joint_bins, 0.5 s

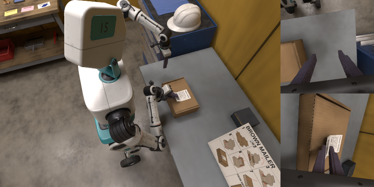R joints 27 12 -67 120 -13 -102 155, 439 -20 890, 71 -1 -70, 70 -1 71, 10. L joints 110 48 -120 105 99 -72 50, 454 244 942, 0 0 -100, 3 100 0, 66. Torso joints 400. Base. Camera 89 -484 1928, 11 48 -87, 95 -32 -6

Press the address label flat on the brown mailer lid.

121 124 133 134 120 124 119 28 128 128 128 129 128 128 128 132 128 128 128 128
